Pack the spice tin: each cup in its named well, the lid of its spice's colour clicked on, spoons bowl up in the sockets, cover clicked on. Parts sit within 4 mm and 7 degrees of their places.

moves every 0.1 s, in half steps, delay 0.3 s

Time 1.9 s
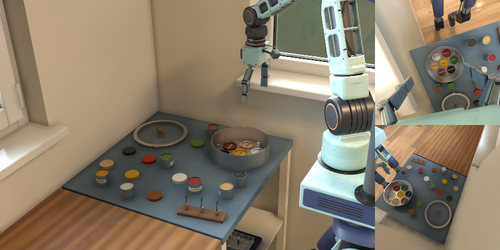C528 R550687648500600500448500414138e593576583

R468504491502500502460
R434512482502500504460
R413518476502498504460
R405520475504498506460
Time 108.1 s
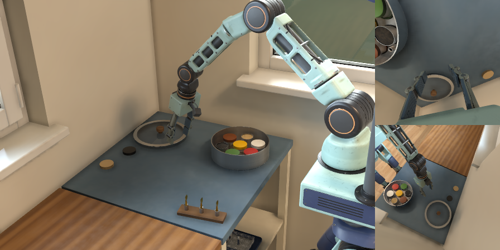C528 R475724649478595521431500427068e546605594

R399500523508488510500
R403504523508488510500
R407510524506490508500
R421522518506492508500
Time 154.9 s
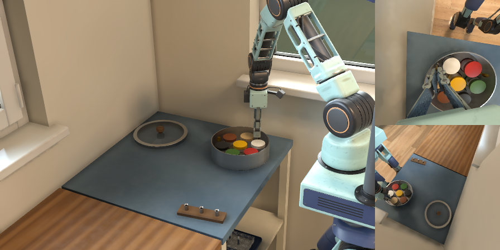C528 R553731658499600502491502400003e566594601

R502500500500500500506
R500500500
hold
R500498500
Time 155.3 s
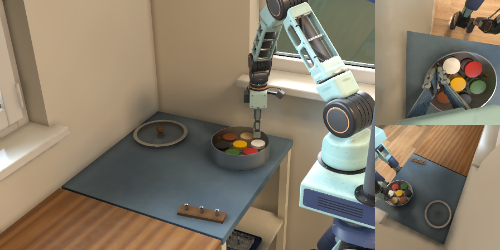C528 R553731658499600502491502400012e566594601

R500486500
R500472500
R500462500
R496458502500500502536
R468464511500506504500
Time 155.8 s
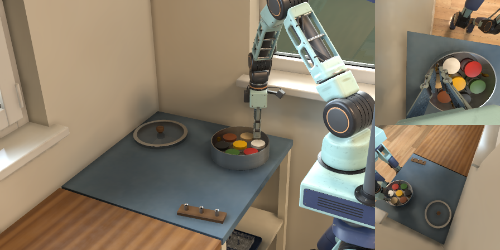C528 R553729658499600502491502400012e567593599

R435474522500512508500e480506495
R411490532502514510500e470520505
R405500533502514512500e470526513
R405502533502516514500
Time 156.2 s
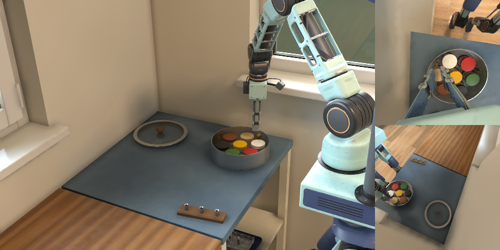C528 R548720660496600502488502401031e566591597

R401504535504516514500
R403506533504516512500
R401504535504518514500
R403504535506516514500
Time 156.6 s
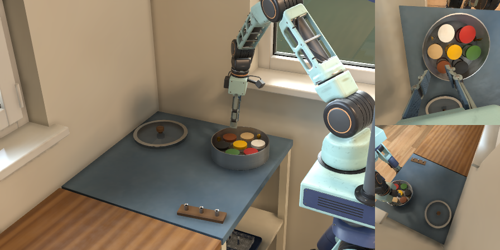C528 R527720667488599504477501403048e559598600

R403504533506516514500
R401504533506516512500
R401504535506518512500
R401504535508518512500
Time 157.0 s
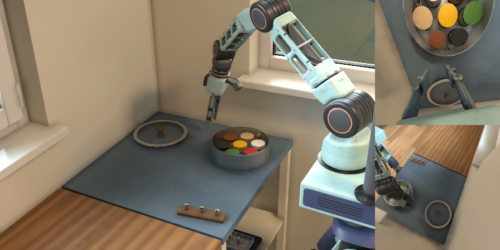C528 R506721674480598508465501406048e552606603

R403504535508516512500
R403506533508516512500e460560501
R407508534508516512500e462566501
R421510528508514510500
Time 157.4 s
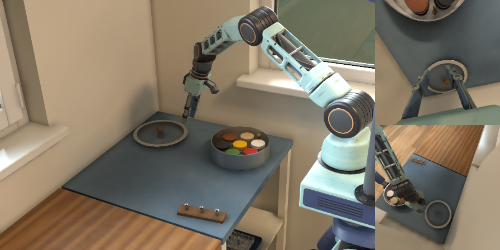C528 R484722681473595515453501412048e544618604

R437514524506510508500
R462516515504506506500
R486516510504504504500
R496508504
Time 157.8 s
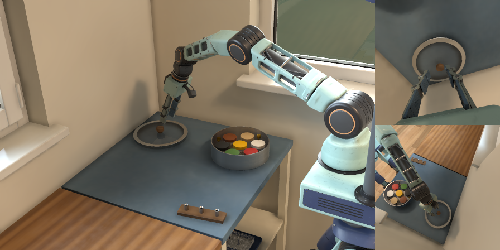C528 R465724687468592522444500417048e537632606

R500504502
hold
hold
hold
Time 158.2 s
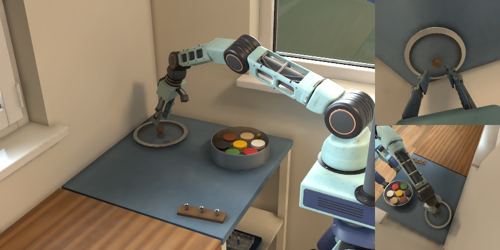C528 R462726688467591524442500418048e536635606

hold
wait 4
R500532498
R500562498
R500562498
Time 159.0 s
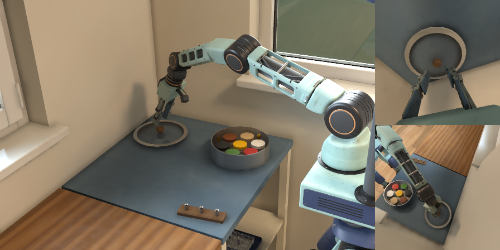C528 R462726689467591524442500418048e536634606

R498536500
R500516498
R500508500
R500502500
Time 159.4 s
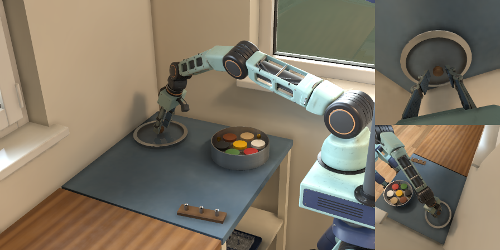C528 R462737688467591524442500418048e535640607

hold
R500500500500500500460
R500500500500500500460
R500500500500500500460
hold
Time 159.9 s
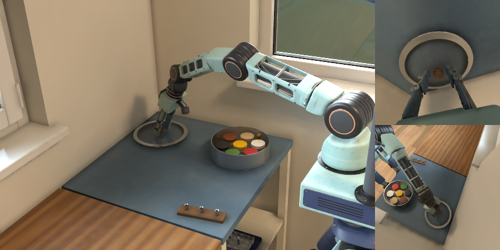C528 R462738688467591524442500418048e535641607

hold
hold
R500500500500500500460
R500500500500500500469
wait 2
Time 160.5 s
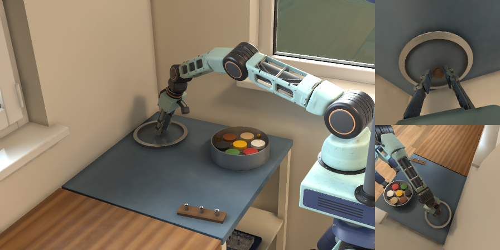C528 R462738688467591524442500418031e535641607

R500494500
R502466498
R508432496
R528412483
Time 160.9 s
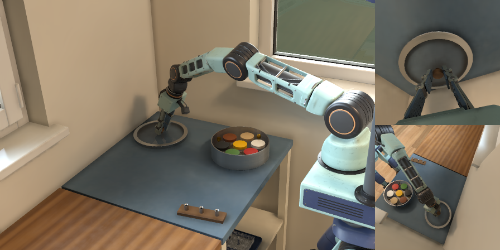C528 R462738688467591524442500418031e535641607

R553420469
R573440456
R587468448e539400465
R596486445e545410469
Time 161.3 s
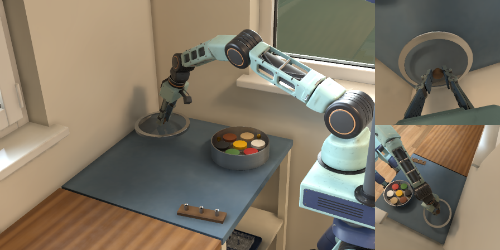C528 R468723685466591525442501419031e539623603

R596492445e551424477
R596494445
R598494445
R595494447
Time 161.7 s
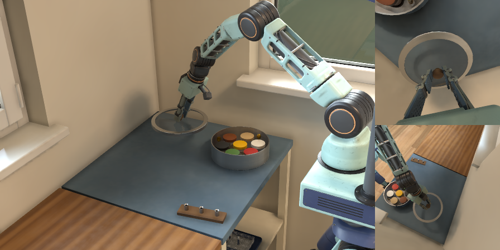C528 R488718674466591525442501419031e549603596

R595494447498502500500
R596494445
R593494446
R593496446
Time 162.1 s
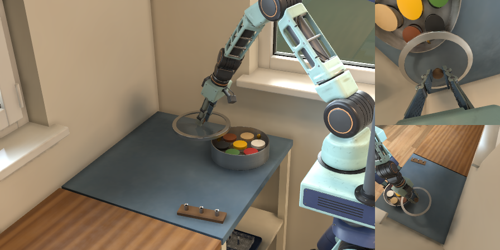C528 R509717662466591525441501419031e564590593

R591498448
R579502456
R563508466
R537514479e530500507
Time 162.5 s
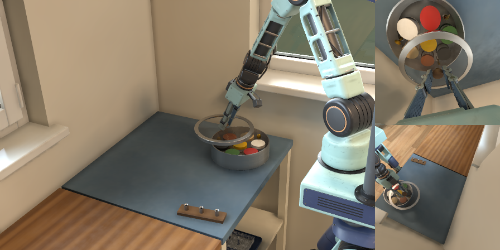C528 R529716651467591525441501419031e581581590

R516516490
R504512496
hold
R500498500
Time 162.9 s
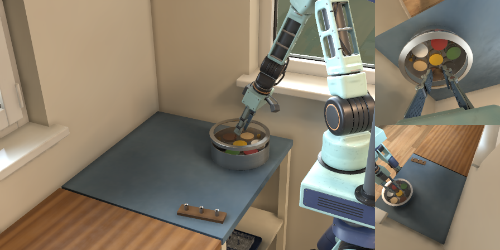C528 R539719646467591525441500419031e590580592

hold
hold
hold
R500508500
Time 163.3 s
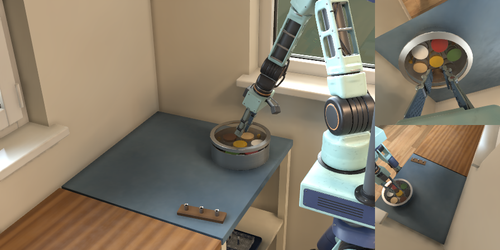C528 R539719646467591525441500419031e590581592

R500516498
R500518498
R500516500
R500516500
R500516500
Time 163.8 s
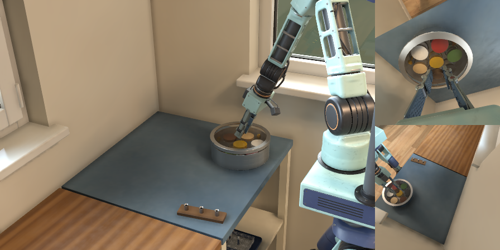C528 R539722646467591525441501419031e592582596

R502520498
R502524496
R502526496
R502524498
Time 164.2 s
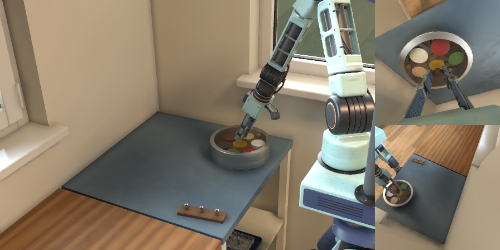C528 R539725646467591525441501419031e596585601

R500512498
R500498500
R500496500
R500496500
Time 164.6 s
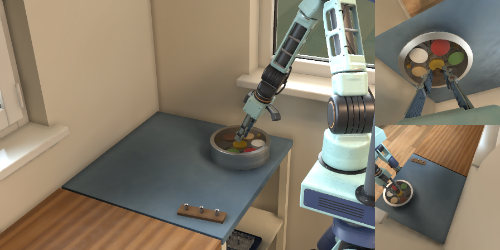C528 R539725645466590526441501419031e598585602

R500496500
hold
hold
R502488500
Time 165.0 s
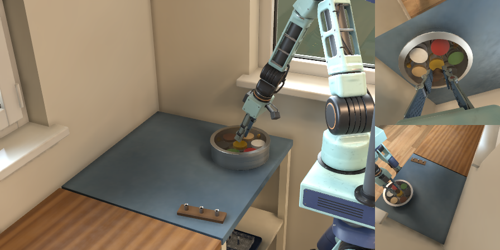C528 R539724646467591524441500419031e594584599

R500480500500500502500
R500476500
R500476500
R500484500
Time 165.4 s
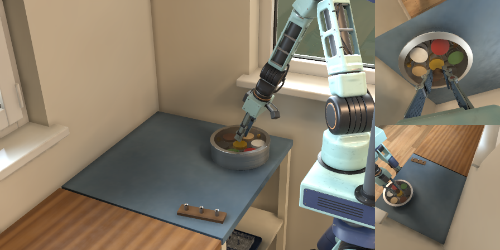C528 R539723646467591524441500419031e593583596

hold
hold
hold
hold
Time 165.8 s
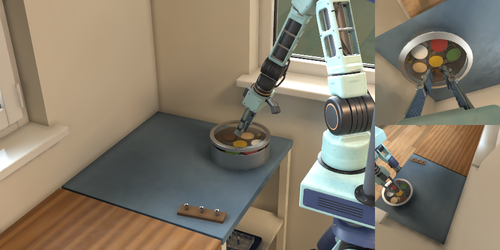C528 R539719645466591524441500419031e591581592

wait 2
R500510498
R500520498502500500500
R500520498
R500516500
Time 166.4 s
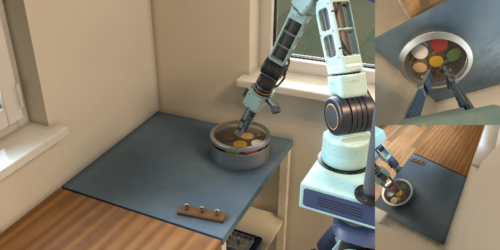C528 R539719646466591525441500419031e591581594

R500516498
R500520498
R502524498e531526539
R502536496e535536549
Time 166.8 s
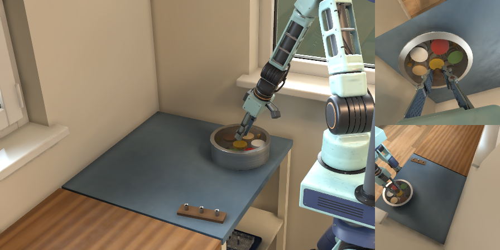C528 R539724645467591525441501419031e596585600

R502538496e519532539
R502532496
R502516498
R500498500
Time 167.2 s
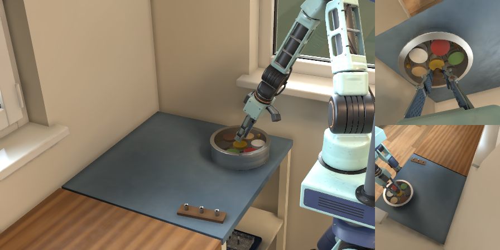C528 R539725645465589527441501419031e604588606

R498494500
hold
R500494500
hold
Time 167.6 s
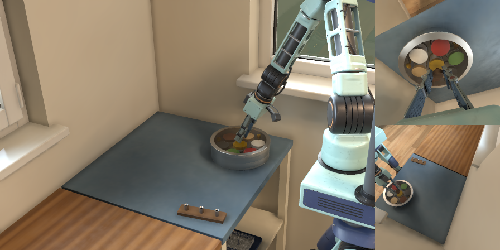C528 R539725645466591525441501419031e597585601

hold
R500496500
R500498500500500500515
R500500500
hold
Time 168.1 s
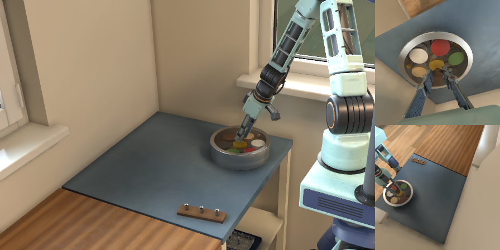C528 R539725645467591525441501419031e596585601

hold
R500496498
R500476498
R502448498500500500540
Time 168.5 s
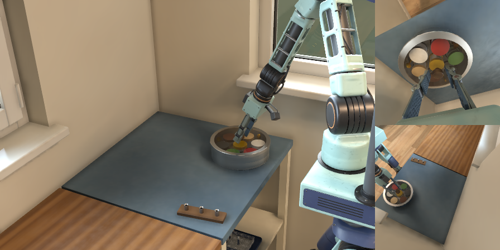C528 R539725646467591525441501419046e596585601

R508422486500500500540
R521412469500500500540
R535418449500500500540
R548434435500500498540
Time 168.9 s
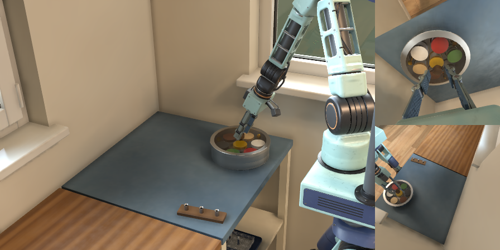C528 R539717645466591525441500419050e588578586

R554452423498500498540
R554470421498500498540
R539486445498500498529
R517496476
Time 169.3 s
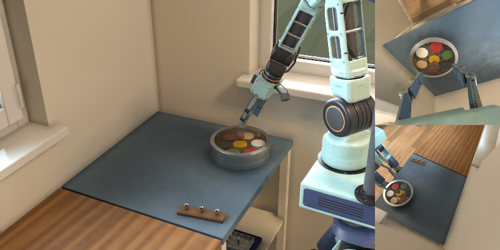C528 R547700633466591525441501419102e597570561

R504502496
hold
hold
hold
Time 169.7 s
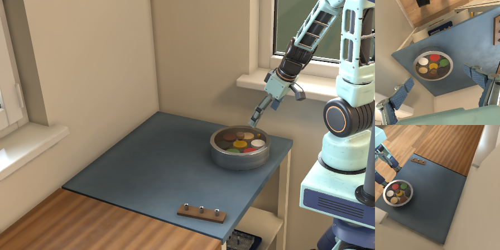C528 R553697624466591525441500419138e602569552

hold
hold
hold
hold
